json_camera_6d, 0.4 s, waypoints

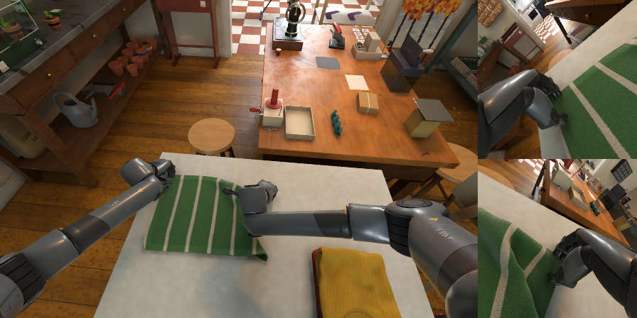R 79 152 814, 1 63 78, 51 -67 54, 37, tips 17 20 124, 26 73 124, 6 74 124, -15 74 121. L -276 81 869, -1 62 78, -10 78 -62, 38, tips 16 -19 123, 26 -74 125, 6 -74 124, -15 -74 121. Base. Head 0 52. Camera 1493, 0 -62 -79
{"right": {"position": [0.079, 0.152, 0.814], "rotation": [-0.858, -0.393, 0.329, 0.513, -0.671, 0.536], "gripper": 0.037, "thumb": [0.017, 0.020, 0.124], "index": [0.026, 0.073, 0.124], "middle": [0.006, 0.074, 0.124], "ring": [-0.015, 0.074, 0.121]}, "left": {"position": [-0.276, 0.081, 0.869], "rotation": [0.994, 0.087, -0.059, -0.105, 0.780, -0.617], "gripper": 0.038, "thumb": [0.016, -0.019, 0.123], "index": [0.026, -0.074, 0.125], "middle": [0.006, -0.074, 0.124], "ring": [-0.015, -0.074, 0.121]}, "base": [0.000, 0.000, 0.000], "head": [-0.001, 0.906]}

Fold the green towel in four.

{"right": {"position": [0.079, 0.155, 0.816], "rotation": [-0.858, -0.392, 0.331, 0.513, -0.669, 0.538], "gripper": 0.029, "thumb": [0.017, 0.025, 0.123], "index": [0.026, 0.070, 0.124], "middle": [0.006, 0.070, 0.124], "ring": [-0.015, 0.069, 0.121]}, "left": {"position": [-0.276, 0.084, 0.871], "rotation": [0.994, 0.087, -0.059, -0.105, 0.776, -0.621], "gripper": 0.027, "thumb": [0.017, -0.025, 0.123], "index": [0.026, -0.069, 0.125], "middle": [0.006, -0.068, 0.125], "ring": [-0.014, -0.068, 0.121]}, "base": [0.000, 0.000, 0.000], "head": [0.001, 0.906]}
